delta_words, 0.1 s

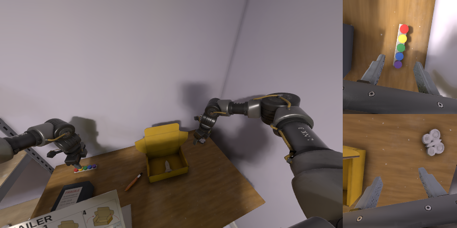R 183 579 530, -10 98 17, 77 -3 64, 71. L -520 603 387, -22 97 12, -18 -17 97, 56. Base. Camera 1546, 0 57 82, 100 0 0

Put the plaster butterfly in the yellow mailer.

R right 24 down 4 away 49 tipaway 1 ccw 5 tipright 1 open 5 L left 6 down 8 away 4 ccw 1 B500500500
